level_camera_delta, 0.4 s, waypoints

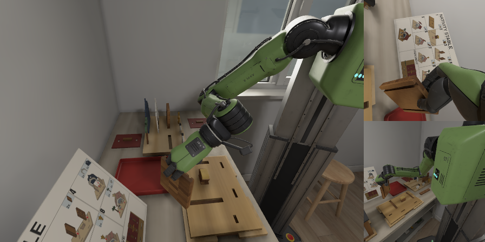R -4 357 331, -36 86 35, -71 -1 -70, 12, tips 15 31 124, 24 58 126, 7 58 125, -10 42 58. Base. Camera 536, 2 50 87, 100 -4 0

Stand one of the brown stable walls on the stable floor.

R503504506501469509488t501506498i499496499m500497499r500500500 B500500500
